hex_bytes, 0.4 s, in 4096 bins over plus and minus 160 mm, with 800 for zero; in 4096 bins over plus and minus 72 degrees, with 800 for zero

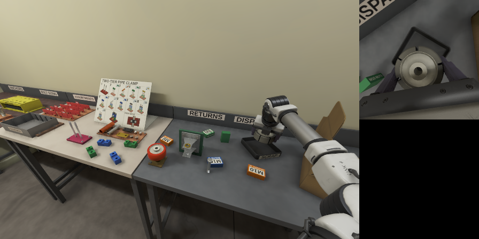R 430 405 545, 26 91 33, 80 0 -60, 89. Base. Camera 514, 0 49 87, 100 0 0

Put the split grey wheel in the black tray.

809806AFE8017F98003E2800800800
